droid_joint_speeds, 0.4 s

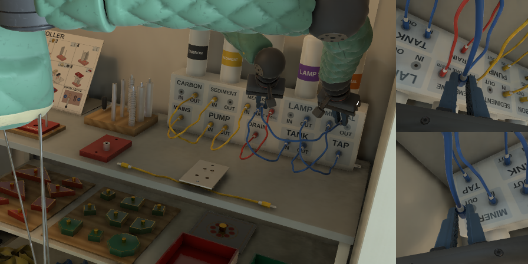R joints 97 40 -122 85 70 -29 42, 999 -244 1047, 58 23 -78, -35 94 1, 13. L joints 97 7 -120 86 -112 87 -45, 857 -43 1045, 40 48 -78, -77 63 -1, 13. Torso joints 856. Base. Camera -171 -1197 1535, 53 77 -37, 84 -53 9

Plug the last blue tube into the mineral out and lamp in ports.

[-0.26, -0.15, 0.21, -0.46, 0.98, 0.16, -1.48, 1.00, -0.13, -0.17, -0.07, -0.49, -0.19, -0.40, -0.61, 1.00, -0.001, 0.000, 0.000, 0.002]
